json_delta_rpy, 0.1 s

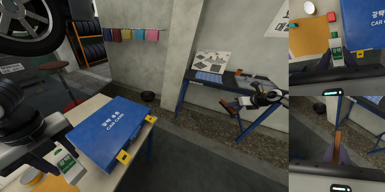R 575 -658 112, 64 -9 -77, -13 -99 1, 21. L 311 222 205, 1 0 -100, 77 -64 0, 44. Base. Camera 157 -11 559, 80 -11 -59, -13 -99 0

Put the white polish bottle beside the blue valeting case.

{"right": {"position": {"x": -0.2, "y": -0.6, "z": 0.1}, "grip": 0.00}, "left": {"position": {"x": 0.5, "y": -0.4, "z": -0.3}, "grip": 0.27}, "base": {"forward": 0.1, "left": 0.0, "turn_left": 0.5}}
